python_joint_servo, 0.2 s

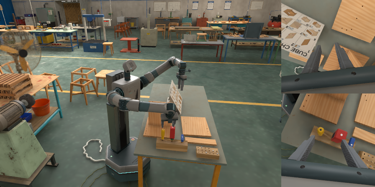R joints 112 32 -112 68 -42 89 79, 665 -188 275, -27 37 -89, 75 66 5, 80. L joints 143 61 -119 113 -61 97 108, 473 374 355, 0 0 -100, 87 -50 0, 42. Torso joints 625. Base. Camera 1328 -1363 1220, -57 70 -44, 78 62 -1
right.servo_j([1.951, 0.553, -1.959, 1.188, -0.736, 1.559, 1.382])
right.gripper.move(0.080)
left.servo_j([2.492, 1.062, -2.084, 1.979, -1.070, 1.700, 1.887])
left.gripper.move(0.042)
torso.move(0.625)
base.move(0.000, 0.000, 0.000)

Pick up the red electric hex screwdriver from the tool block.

right.servo_j([1.888, 0.501, -1.977, 1.124, -0.696, 1.466, 1.536])
left.servo_j([2.492, 1.063, -2.083, 1.979, -1.069, 1.700, 1.887])
base.move(0.000, 0.000, 0.001)
